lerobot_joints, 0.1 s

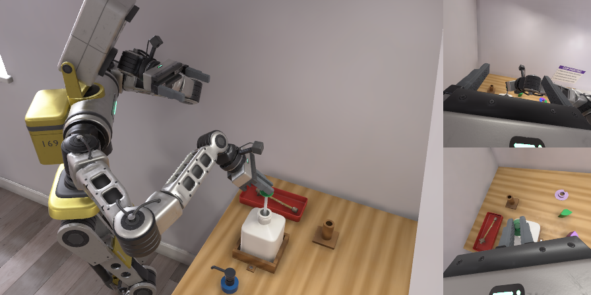R joints 84 64 -76 119 -128 76 63, 525 -274 265, 71 -8 -70, -11 -99 0, 13. L joints 79 -10 -51 128 13 -103 -127, 342 -126 502, 79 -60 -7, -60 -80 3, 110. Torso joints 424. Base. Camera 305 -1057 1020, 9 79 -61, 99 -12 0
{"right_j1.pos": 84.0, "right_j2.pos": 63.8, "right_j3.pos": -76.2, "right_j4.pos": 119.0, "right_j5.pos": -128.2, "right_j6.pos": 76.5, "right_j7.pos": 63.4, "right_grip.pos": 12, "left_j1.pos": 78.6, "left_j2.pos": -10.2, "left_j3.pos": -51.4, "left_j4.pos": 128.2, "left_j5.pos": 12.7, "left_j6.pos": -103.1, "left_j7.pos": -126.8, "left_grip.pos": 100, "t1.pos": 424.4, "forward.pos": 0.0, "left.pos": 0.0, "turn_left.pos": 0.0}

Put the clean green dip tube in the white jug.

{"right_j1.pos": 78.6, "right_j2.pos": 64.2, "right_j3.pos": -78.8, "right_j4.pos": 119.4, "right_j5.pos": -134.6, "right_j6.pos": 71.9, "right_j7.pos": 66.6, "right_grip.pos": 8, "left_j1.pos": 78.7, "left_j2.pos": -10.3, "left_j3.pos": -51.2, "left_j4.pos": 128.2, "left_j5.pos": 12.8, "left_j6.pos": -103.2, "left_j7.pos": -126.9, "left_grip.pos": 100, "t1.pos": 423.5, "forward.pos": -0.2, "left.pos": 0.0, "turn_left.pos": 0.0}
